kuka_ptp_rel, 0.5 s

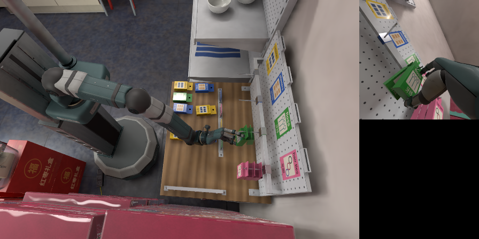R joints 3 87 64 -94 -7, 820 -24 176, 99 -12 -7, 8 10 99, 51, tips 15 1 125, 15 92 126, 6 44 65. Torso joints 650. Base. Camera 679 -317 981, -16 38 -91, 97 22 -7

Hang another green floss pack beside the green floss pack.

PTP_REL {A1 -0.01, A2 0.68, A3 -1.46, A4 0.75, A5 0.00}
GRIP(36.3)
SET_thumb({thumb_x -0.1, thumb_y -1.3, thumb_z -0.3})
